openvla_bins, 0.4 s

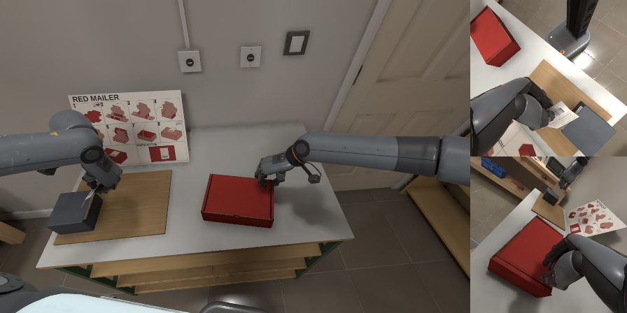R 114 92 702, 0 65 76, -99 -12 10, 10, tips 17 33 124, 25 60 125, 6 61 124, -14 60 121. L -411 89 612, -67 44 60, -74 -49 -47, 0, tips 17 -43 122, 24 -54 124, 6 -56 124, -13 -51 121. Base. Head 9 50. Camera 1515, 0 -64 -76

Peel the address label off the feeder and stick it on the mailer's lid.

128 128 128 128 128 128 29 128 128 128 128 128 128 128 128 128 128 128 128 187 126 130 132 158 178 1 128 128 128 128 128 128 128 128 128 128 128 128 128 128 128 128 128
